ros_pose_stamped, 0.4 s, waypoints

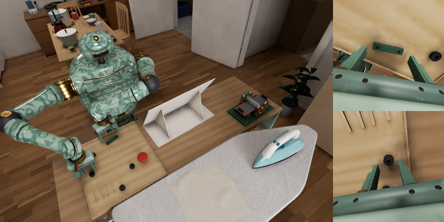R 511 -276 58, -1 1 -100, 1 -100 -1, 42. L 359 -123 57, 1 1 -100, 27 -96 0, 94. Base. Camera 1093 -106 889, -63 30 -72, 49 87 -6
right_pose: {position: {x: 0.5106, y: -0.2761, z: 0.0583}, orientation: {x: -1.000, y: -0.005, z: 0.006, w: 0.005}}
right_gripper: {position: 0.0423}
left_pose: {position: {x: 0.3589, y: -0.1226, z: 0.0575}, orientation: {x: -0.990, y: -0.139, z: -0.005, w: 0.002}}
left_gripper: {position: 0.0941}
base: {forward: 0.0000, left: 0.0000, turn_left: 0.000}

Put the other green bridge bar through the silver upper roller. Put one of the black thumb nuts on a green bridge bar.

right_pose: {position: {x: 0.5097, y: -0.2765, z: 0.0205}, orientation: {x: -1.000, y: -0.005, z: 0.005, w: 0.005}}
left_pose: {position: {x: 0.3598, y: -0.1223, z: 0.0195}, orientation: {x: -0.990, y: -0.139, z: -0.006, w: 0.001}}
base: {forward: -0.0001, left: -0.0001, turn_left: 0.000}
